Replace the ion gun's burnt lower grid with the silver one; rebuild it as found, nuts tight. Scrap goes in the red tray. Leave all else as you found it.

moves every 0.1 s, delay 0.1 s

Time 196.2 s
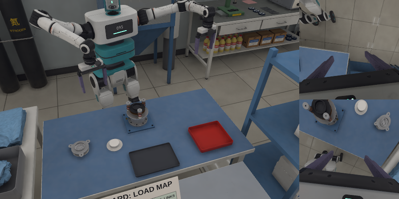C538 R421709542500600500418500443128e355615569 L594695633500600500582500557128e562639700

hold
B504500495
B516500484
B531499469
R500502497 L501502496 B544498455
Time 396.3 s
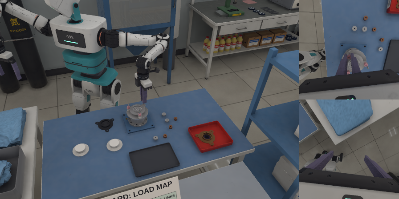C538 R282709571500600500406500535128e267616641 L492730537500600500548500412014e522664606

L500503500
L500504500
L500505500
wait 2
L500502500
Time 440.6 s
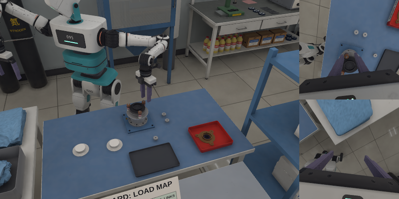C538 R282708572500600500406500535128e267616641 L500723535500600500578500437044e521666606

L538499489500452500500e500500498
L539502488500452499500e500500495
L537507489500452499500
L534515490500453499500
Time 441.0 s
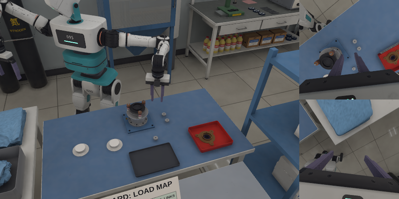C538 R282709572500600500406500535128e267616641 L516724530499600500600501507044e521666604

L529524492500453499500
L523531493500452499500e500502494
L516536495499452499500e499506497
L511538496499452499500
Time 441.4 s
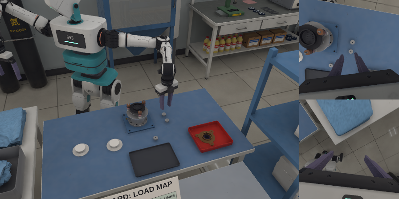C538 R282708572500600500406500535128e267616641 L527737527500600501570500572044e521667601

L507539498499452500500
L503539500500453500500
L501531499500464500500
L501520499499483499500e500503497
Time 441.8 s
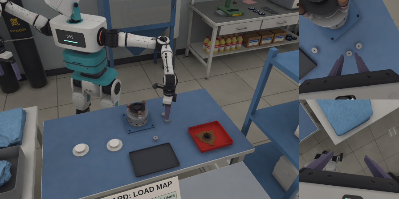C538 R282709572500600500406500535128e267615640 L529753526500600501511499599044e521666598

L500511500
L499505501500500500500
L500502500
hold
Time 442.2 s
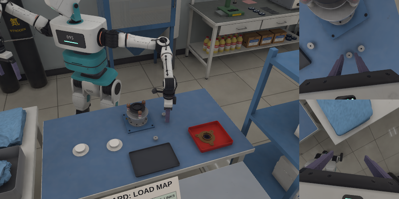C538 R282708572500600500406500535128e267616641 L529756526500600500507500600044e521667597

hold
hold
L499504500
L499510500
L500512500
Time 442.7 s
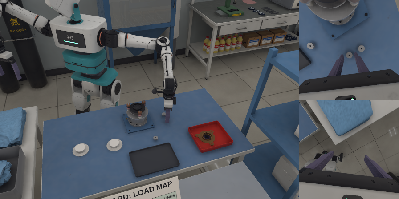C538 R282708572500600500406500535128e267616641 L529758526500600500507500600044e521667596

L501511500
L500507500
L500503500
hold
